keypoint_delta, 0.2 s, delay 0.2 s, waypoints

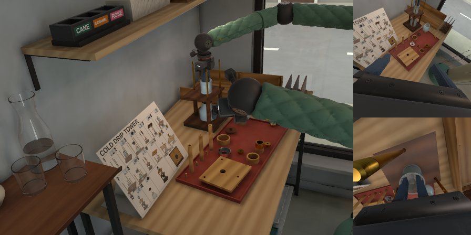R 89 696 1600, 1 100 0, 59 0 80, 21. L 129 496 891, -2 64 77, 100 0 3, 110. Camera 927, -4 49 87, 100 9 0

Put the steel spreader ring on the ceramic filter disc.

R501494499495500497500500505 L499500499502499500502501501
